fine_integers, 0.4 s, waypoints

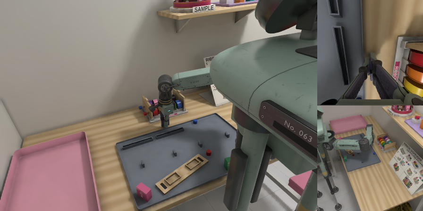R 702 129 26, 12 1 -99, 99 7 12, 0. Base. Camera -148 392 668, 83 -23 -51, -30 -95 -7
70197,12940,2554,20837,22416,1320,0,0,0,0

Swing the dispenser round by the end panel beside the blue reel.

71957,12189,7538,19809,23464,1278,3000,-9,-18,-2
